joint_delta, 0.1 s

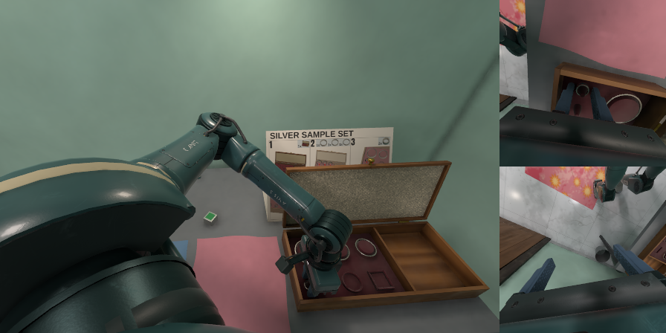R joints 30 109 -6 126 -62 99 -147, 277 -378 345, 0 0 -100, 0 100 0, 110. L joints 80 39 -110 117 -109 71 44, 348 132 39, -1 0 -100, 62 78 -1, 32. Torso joints 426. Base. Head 47 37. Camera 88 64 568, 54 59 -61, 74 -68 0

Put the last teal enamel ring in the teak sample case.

R499500502500500500501500 L533537514538532523467500 B500500500 E499500
